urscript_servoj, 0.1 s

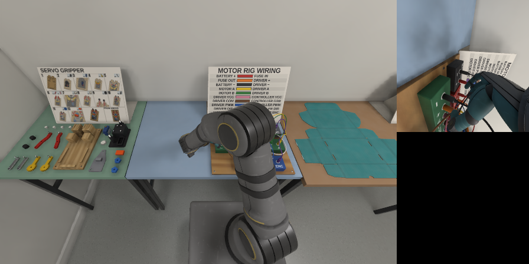R joints -22 32 13 120 92 -64 -98, 456 57 83, 2 -78 -62, 100 2 1, 35, tips 12 7 94, 13 72 94, 5 37 63. Torso joints 556. Base. Head 0 52. Camera 15 159 701, 62 0 -79, 0 -100 0
servoj([-0.3872, 0.5517, 0.2204, 2.0916, 1.6014, -1.1223, -1.7035])
rq_move(144)
set_thumb([0.012, 0.007, 0.094])
set_index([0.013, 0.072, 0.094])
set_middle([0.005, 0.037, 0.063])
set_torso([0.556])
set_base([0.000, 0.000, 0.0000])
set_head([-0.0007, 0.9068])

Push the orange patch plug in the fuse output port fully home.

servoj([-0.3915, 0.3774, 0.2992, 2.0410, 1.8009, -1.1572, -1.9038])
rq_move(143)
